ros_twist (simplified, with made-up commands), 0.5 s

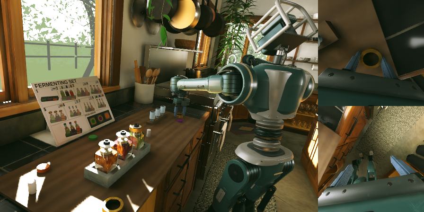R 364 -202 254, 0 0 -100, 0 -100 0, 110. L 571 125 29, 1 0 -100, 3 -100 0, 58. Base. Camera -576 888 476, 85 -44 -28, -43 -90 11

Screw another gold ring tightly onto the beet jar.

right_twist: {linear: {x: 0.000, y: 0.000, z: 0.000}, angular: {x: 0.00, y: 0.00, z: 0.00}}
right_gripper: {position: 0.110}
left_twist: {linear: {x: -0.122, y: 0.149, z: 0.092}, angular: {x: -0.01, y: 0.02, z: 0.68}}
left_gripper: {position: 0.049}
cmd_vel: {linear: {x: 0.000, y: 0.000}, angular: {z: 0.000}}
